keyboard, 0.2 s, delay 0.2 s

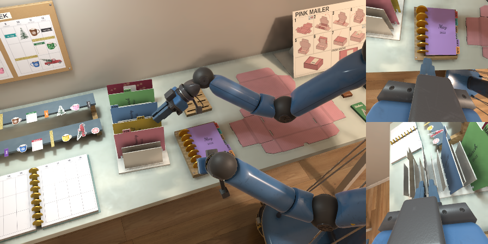R -66 914 789, -73 61 -31, -23 21 95, 13. L 111 927 600, -9 82 56, 99 0 17, 0. Base. Camera 1035, 2 77 64, 100 -3 0

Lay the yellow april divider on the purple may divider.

R> x13
